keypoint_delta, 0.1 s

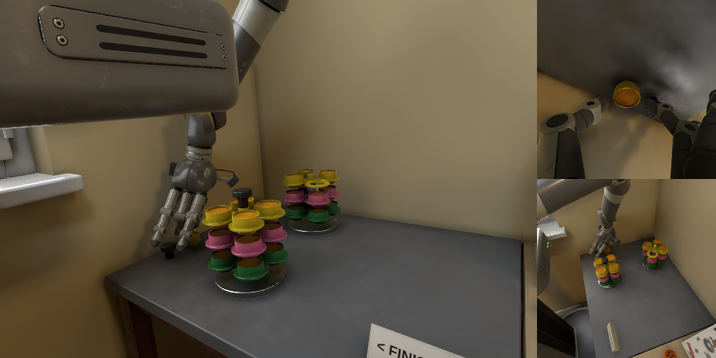R -219 269 748, -26 96 3, -13 0 -99, 56, tips 0 -41 176, 30 124 157, 0 39 178, -30 117 164. Camera 324, -2 22 98, 100 8 0

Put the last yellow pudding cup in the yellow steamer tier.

R500511500501500505499500496t500500500i500499501m500499500r500504496
